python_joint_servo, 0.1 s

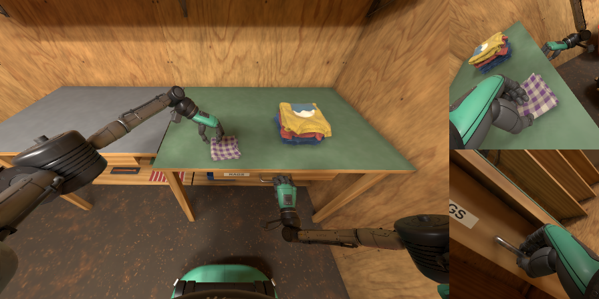R joints 48 42 -112 77 -67 -85 148, 499 -233 690, 88 -1 -48, 48 0 88, 0, tips 16 39 123, 22 52 124, 4 51 124, -12 55 121, -28 55 109. L joints 76 21 -70 51 108 -72 -65, 591 51 855, -10 -9 -99, -6 99 -8, 25, tips 15 -27 124, 21 -66 125, 4 -66 125, -13 -67 122, -27 -69 109. Torso joints 243. Base. Head 0 40. Camera 140 0 1293, 68 0 -74, 0 -100 0
right.servo_j([0.838, 0.725, -1.962, 1.344, -1.164, -1.480, 2.576])
right.gripper.move(0.000)
right.move_thumb(0.016, 0.039, 0.123)
right.move_index(0.022, 0.052, 0.124)
right.move_middle(0.004, 0.051, 0.124)
right.move_ring(-0.012, 0.055, 0.121)
right.move_little(-0.028, 0.055, 0.109)
left.servo_j([1.332, 0.365, -1.226, 0.892, 1.878, -1.249, -1.140])
left.gripper.move(0.025)
left.move_thumb(0.015, -0.027, 0.124)
left.move_index(0.021, -0.066, 0.125)
left.move_middle(0.004, -0.066, 0.125)
left.move_ring(-0.013, -0.067, 0.122)
left.move_little(-0.027, -0.069, 0.109)
torso.move(0.243)
base.move(0.000, 0.000, 0.000)
head.move(0.001, 0.701)

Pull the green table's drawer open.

right.servo_j([0.826, 0.739, -1.965, 1.373, -1.174, -1.500, 2.577])
right.move_thumb(0.018, 0.065, 0.111)
right.move_index(0.020, 0.040, 0.118)
right.move_middle(0.005, 0.045, 0.121)
right.move_ring(-0.012, 0.053, 0.120)
right.move_little(-0.027, 0.050, 0.108)
left.servo_j([1.331, 0.369, -1.226, 0.900, 1.877, -1.247, -1.136])
left.gripper.move(0.024)
left.move_thumb(0.015, -0.026, 0.124)
left.move_middle(0.004, -0.067, 0.125)
